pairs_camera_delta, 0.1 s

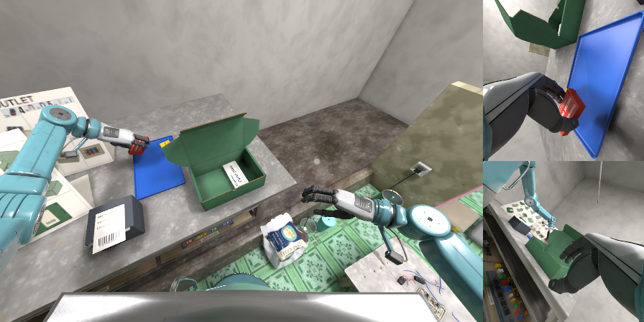R 204 128 465, -61 25 75, -67 -67 -32, 50, tips 15 14 124, 21 79 126, 4 80 125. L -417 -60 643, -4 22 98, -100 6 -5, 47, tips 16 -15 124, 21 -77 125, 4 -77 125. Base. Head 0 50. Camera 1392, 0 -64 -77

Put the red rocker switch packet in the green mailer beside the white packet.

R: position x=+0 y=+0 z=+0 grip=+1 thumb thumb_x=+0 thumb_y=-1 thumb_z=+0 index index_x=+0 index_y=+0 index_z=+0 middle middle_x=+0 middle_y=+0 middle_z=+0 | L: position x=+7 y=+11 z=-45 rotation rx=-1.3 ry=-0.9 rz=-1.9 grip=-15 thumb thumb_x=+1 thumb_y=-11 thumb_z=-1 index index_x=+0 index_y=+7 index_z=-1 middle middle_x=+0 middle_y=+4 middle_z=-1 | base forward=+0 left=+0 turn_left=+0.0
